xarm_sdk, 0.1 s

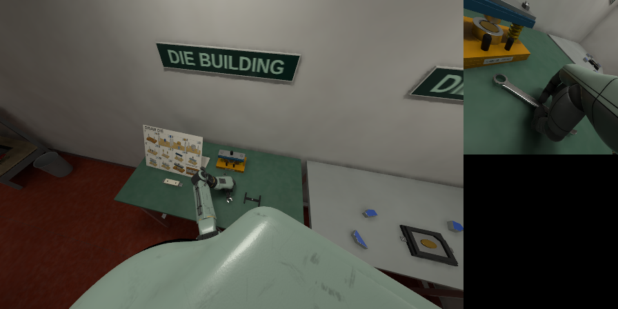R 347 -417 8, -7 -8 -99, -69 -72 11, 4, tips 23 39 129, 24 70 132, 8 54 77, -13 51 69. Base. Head -56 52. Camera 72 -62 940, 35 -51 -79, -83 -56 0
arm.set_servo_cartesian([347.4, -417.0, 7.7, 173.8, -0.1, -43.7])
arm.set_gripper_position(27)
arm.move_thumb(22.7, 39.1, 128.7)
arm.move_index(24.1, 70.0, 131.5)
arm.move_middle(8.0, 53.7, 77.4)
arm.move_ring(-13.4, 51.0, 68.9)
base.move(0.0, 0.0, 0.0)
head.move(-55.8, 52.1)

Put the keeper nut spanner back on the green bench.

arm.set_servo_cartesian([348.6, -414.8, 8.0, 173.7, -0.1, -49.6])
arm.set_gripper_position(0)
arm.move_thumb(22.7, 42.7, 127.3)
arm.move_index(24.9, 65.6, 129.1)
arm.move_middle(8.0, 53.2, 78.1)
arm.move_ring(-13.4, 51.0, 68.8)
head.move(-55.7, 52.1)
